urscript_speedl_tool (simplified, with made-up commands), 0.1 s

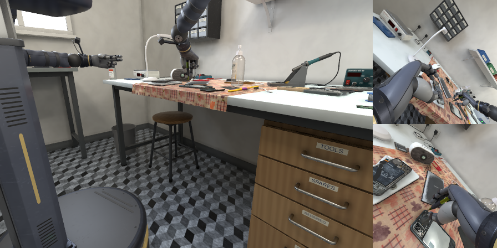R 7 39 1005, 6 99 14, 37 -16 92, 23, tips 14 28 125, 24 66 125, 7 66 126, -10 41 66, -22 39 59. L -383 -49 1109, 97 0 -24, -24 0 -97, 35, tips 15 -22 124, 24 -72 125, 6 -72 125, -10 -40 66, -22 -39 59. Base. Camera 856, 0 29 96, 100 0 0

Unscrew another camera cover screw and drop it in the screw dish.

right: speedl(in_tool([0.006, 0.003, -0.001, 0.01, -0.22, 1.59]), a=5)
right: rq_move(195)
right: set_thumb([0.000, 0.000, 0.000])
right: set_index([0.000, 0.000, 0.000])
right: set_middle([0.000, 0.000, 0.000])
right: set_ring([0.000, 0.000, 0.000])
right: set_little([0.000, 0.000, 0.000])
left: speedl(in_tool([0.000, 0.000, 0.000, 0.00, 0.00, 0.00]), a=5)
left: rq_move(163)
left: set_thumb([0.000, 0.000, 0.000])
left: set_index([0.000, 0.000, 0.000])
left: set_middle([0.000, 0.000, 0.000])
left: set_ring([0.000, 0.000, 0.000])
left: set_little([0.000, 0.000, 0.000])
set_base([0.000, 0.000, 0.00])
